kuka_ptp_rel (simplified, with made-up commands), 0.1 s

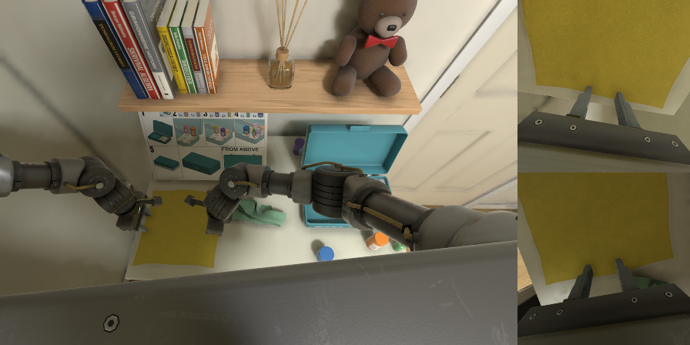R joints 42 -5 -85 66 -54 -40 57, 383 119 833, 5 27 -96, 99 -15 1, 42. L joints 67 40 -124 90 -41 -17 39, 415 343 832, 0 0 -100, -99 15 0, 42. Torso joints 941. Base. Head -6 60. Camera 117 -6 1620, 49 -5 -87, -10 -99 0

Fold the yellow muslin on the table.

R: PTP_REL {A1 -0.16, A2 -0.18, A3 -0.32, A4 -1.11, A5 0.93, A6 0.57, A7 -0.94}
L: PTP_REL {A1 -0.60, A2 -0.37, A3 0.04, A4 -1.01, A5 0.46, A6 0.25, A7 -0.43}
